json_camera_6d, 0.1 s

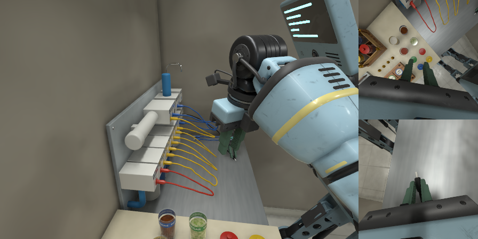R 330 221 1218, 13 97 -18, -98 10 -15, 13. L 115 62 461, -8 81 58, 90 -19 39, 26. Base. Camera 693, -3 -92 -38
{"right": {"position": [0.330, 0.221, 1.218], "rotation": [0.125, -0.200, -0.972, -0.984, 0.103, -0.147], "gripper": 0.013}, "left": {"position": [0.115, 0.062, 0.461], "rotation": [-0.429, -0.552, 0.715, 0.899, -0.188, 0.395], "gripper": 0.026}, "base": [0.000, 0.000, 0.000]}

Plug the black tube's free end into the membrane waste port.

{"right": {"position": [0.329, 0.216, 1.216], "rotation": [0.124, -0.200, -0.972, -0.984, 0.103, -0.147], "gripper": 0.000}, "left": {"position": [0.115, 0.062, 0.461], "rotation": [-0.429, -0.552, 0.715, 0.899, -0.188, 0.395], "gripper": 0.026}, "base": [0.000, 0.000, 0.000]}
